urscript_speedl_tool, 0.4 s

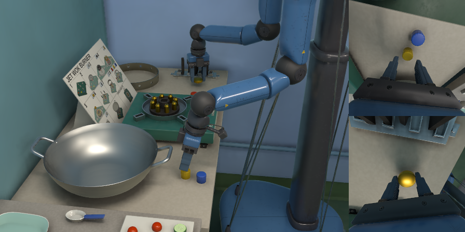R 94 827 1824, 0 100 0, 98 0 19, 44. L 20 807 1130, -24 97 4, -16 0 -99, 45. Base. Camera 866, -1 49 87, 100 2 0

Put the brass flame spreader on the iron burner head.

speedl(in_tool([-0.148, -0.101, -0.104, 0.00, 0.00, -0.02]), a=5) # right
rq_move(161) # right
speedl(in_tool([0.000, 0.000, 0.000, 0.00, 0.00, 0.00]), a=5) # left
rq_move(134) # left
set_base([0.000, 0.000, 0.000])
